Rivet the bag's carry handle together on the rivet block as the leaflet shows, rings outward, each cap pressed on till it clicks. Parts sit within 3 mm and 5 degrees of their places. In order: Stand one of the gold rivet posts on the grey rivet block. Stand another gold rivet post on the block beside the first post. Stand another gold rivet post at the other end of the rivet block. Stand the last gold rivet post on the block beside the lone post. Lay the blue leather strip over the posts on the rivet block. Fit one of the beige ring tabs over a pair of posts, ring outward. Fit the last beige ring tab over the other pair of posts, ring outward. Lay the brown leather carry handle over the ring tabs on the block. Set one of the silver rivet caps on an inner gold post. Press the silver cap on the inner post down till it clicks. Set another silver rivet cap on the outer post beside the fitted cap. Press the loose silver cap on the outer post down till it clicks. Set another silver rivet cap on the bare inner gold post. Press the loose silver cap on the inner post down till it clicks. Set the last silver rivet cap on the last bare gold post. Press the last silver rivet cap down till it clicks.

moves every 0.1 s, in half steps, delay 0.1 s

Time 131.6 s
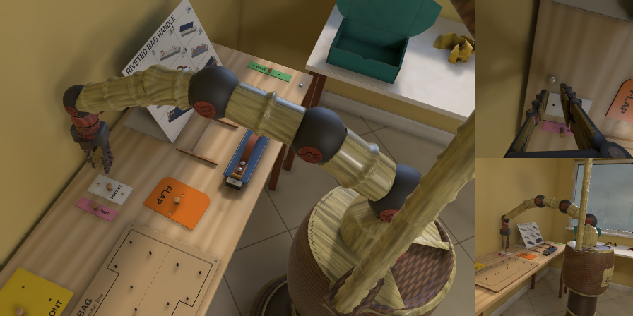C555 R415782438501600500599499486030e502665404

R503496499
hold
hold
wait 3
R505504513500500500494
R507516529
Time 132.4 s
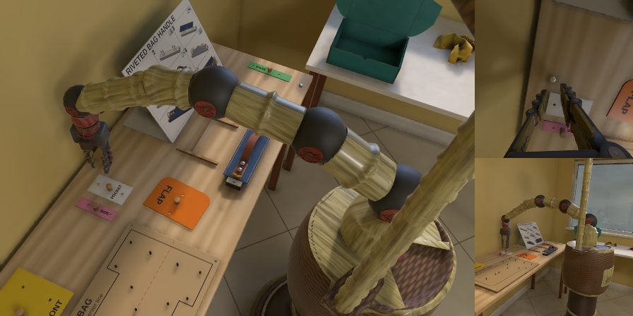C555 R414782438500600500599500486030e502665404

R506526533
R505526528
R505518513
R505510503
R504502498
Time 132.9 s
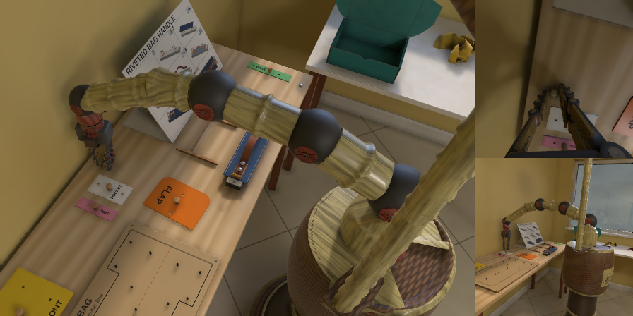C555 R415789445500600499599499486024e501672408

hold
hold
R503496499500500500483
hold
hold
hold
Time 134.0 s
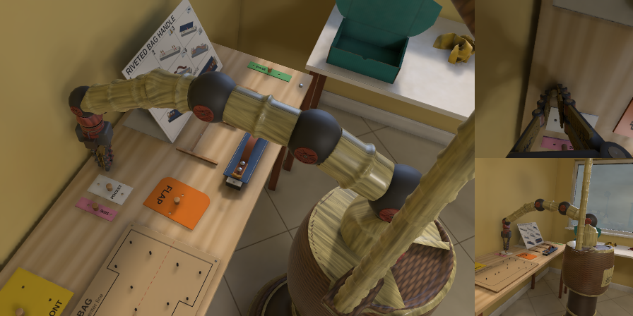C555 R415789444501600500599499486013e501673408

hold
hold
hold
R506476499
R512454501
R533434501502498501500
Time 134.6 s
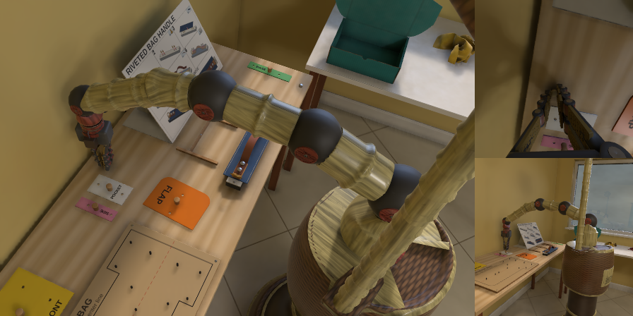C555 R415787444500600500599500486013e502671407

R562434499500494500500
R586450498500492500500
R604472501498490499500
R612488507498490499500
R610488513498492499500
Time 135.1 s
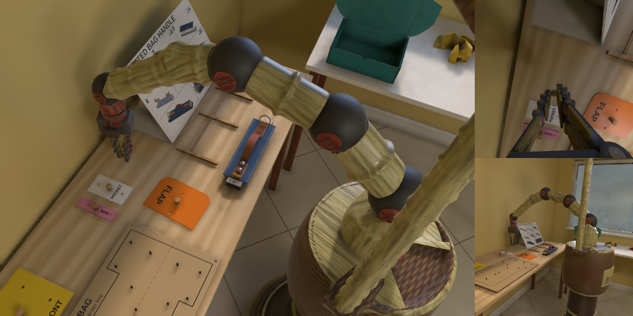C555 R435776444499600500600501493013e512648407

R612488521
R610486527499498497500
R609486532501498498500
R608486533501498498500
R607488535
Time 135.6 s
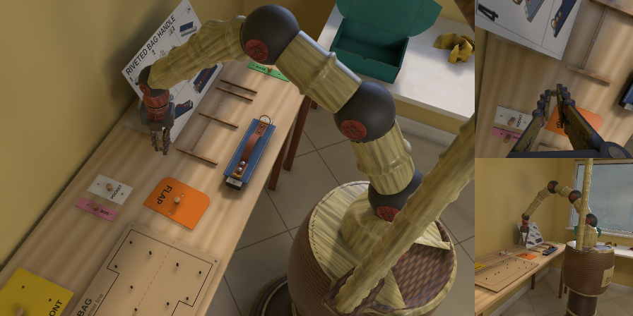C555 R463774451499600500600501496013e526633410

R607488535
R607488535
R607486535501498498500
R607486535
R607486535
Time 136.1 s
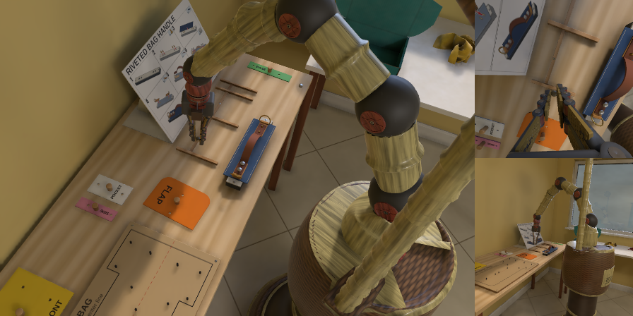C555 R491771460499600500600501497013e541623415

R608488533
R607488535
R607490535
R607490535
R604496535
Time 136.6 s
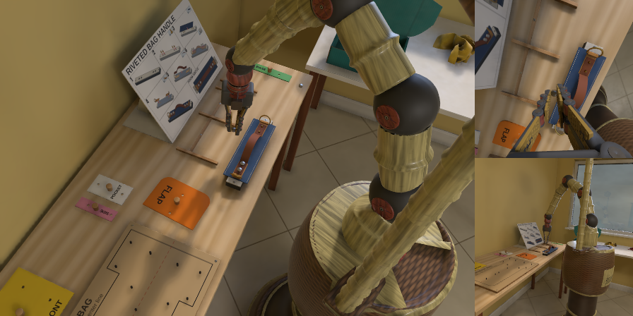C555 R519769469499600500600501497013e557617419

R597504532499502497500
R573518524
R546528515501502498500
R523526506
R511514502
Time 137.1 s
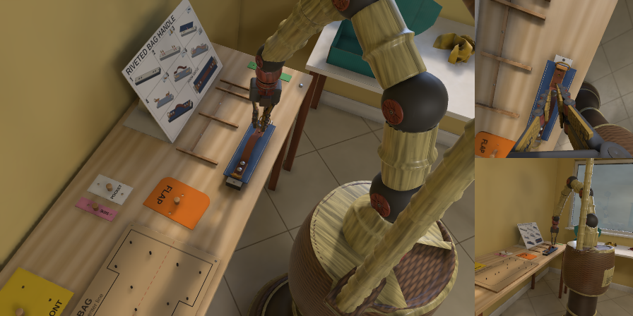C555 R537772475500600499600500496013e567617425

R504504501
hold
hold
R499496497
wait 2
R499498497
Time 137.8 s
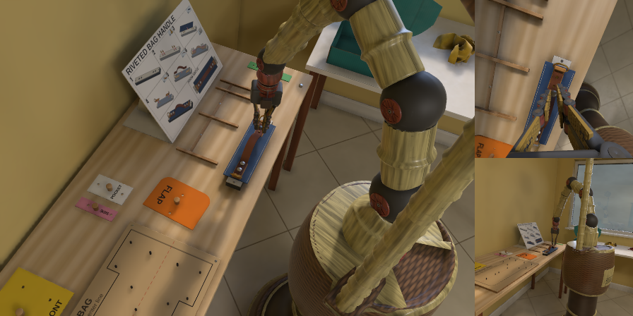C555 R538775476500600500600500496013e566618426

R498498496
hold
R501496498
hold
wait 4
R503506502
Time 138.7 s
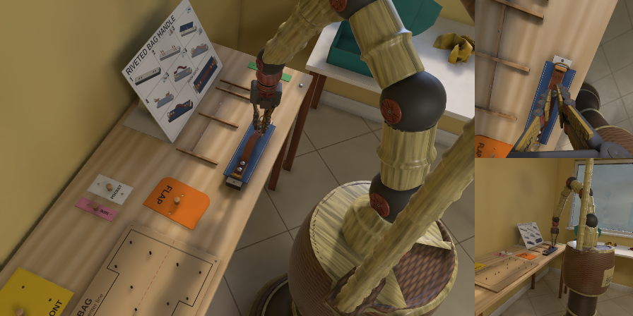C555 R538775476500600500600500496013e566618426

R503514507
R503516507
R501510506
R503506499
R503506499
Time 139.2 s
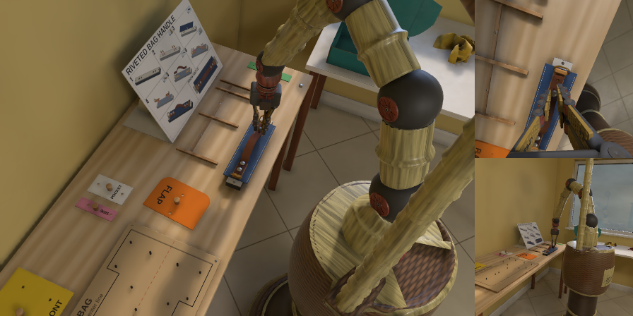C555 R538778477500600500600500496013e566621429

R501510498
R501514498
hold
hold
hold
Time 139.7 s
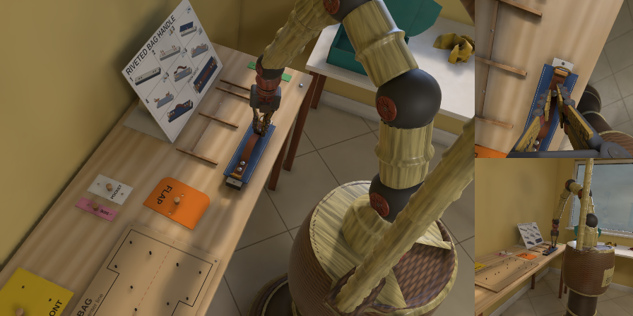C555 R538781478500600500600500496013e565623430

hold
hold
R501498498500500500510
R501498498500500500507
hold
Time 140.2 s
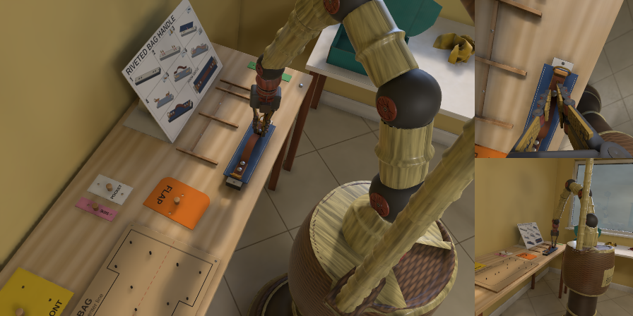C555 R538781477500600500600500496013e565623430

hold
hold
hold
R501494498
R501488498
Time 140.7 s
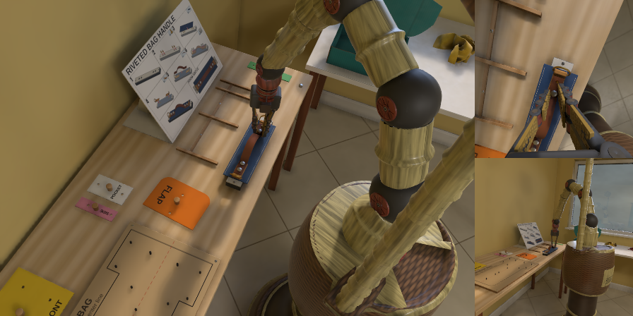C555 R539781477500600500600500496019e565623430

R501484498
R501484498
R501488498
R501492498
hold
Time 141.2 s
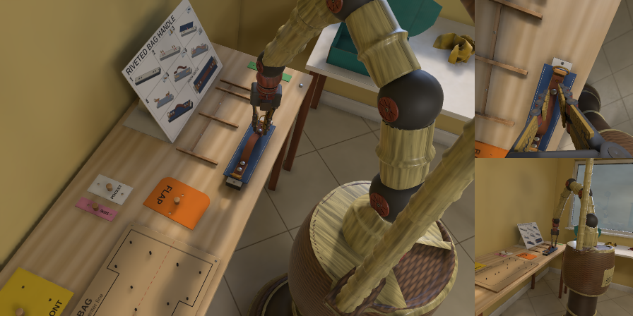C555 R539778477500600500600500496020e566621429

R501496498500500500480
hold
hold
R501498498
hold
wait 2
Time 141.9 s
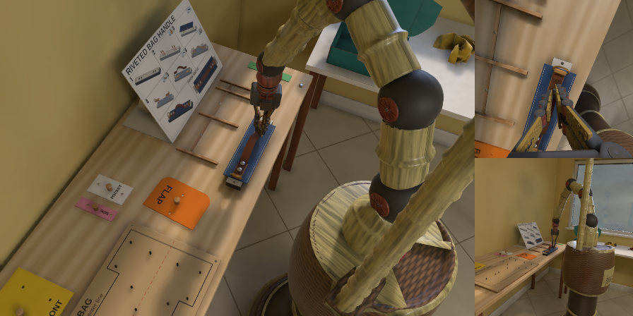C555 R539778477500600500600500496007e566621429

hold
hold
R501500498
R501506498
R501508498
